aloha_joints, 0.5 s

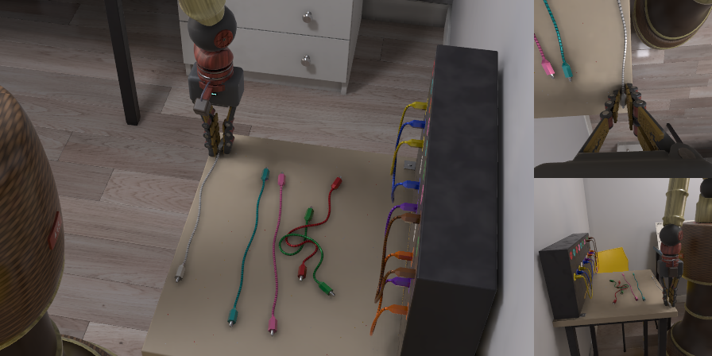R joints -38 34 45 87 3 15 -46, 426 318 779, 0 2 -100, -99 15 0, 12. Torso joints 324. Camera 603 -798 1878, -5 68 -73, 100 7 -1
[-0.669, 0.586, 0.777, 1.510, 0.054, 0.254, -0.803, 0.09, 0.324]

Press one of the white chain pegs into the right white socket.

[-0.654, 0.529, 0.774, 1.554, 0.035, 0.263, -0.782, 0.00, 0.324]
